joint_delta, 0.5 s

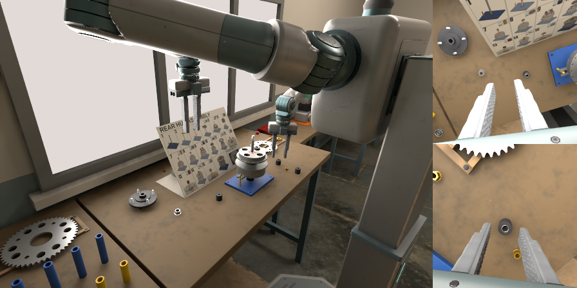R joints 80 38 -119 127 -120 68 -38, 413 -175 53, 0 0 -100, -71 -70 0, 45. L joints 120 62 -123 133 96 -77 66, 438 319 298, 0 0 -100, -1 -100 0, 32. Torso joints 868. Base. Camera -228 752 579, 71 -58 -40, -63 -78 1

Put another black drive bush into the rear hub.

R476496494479476489498500 B500500500
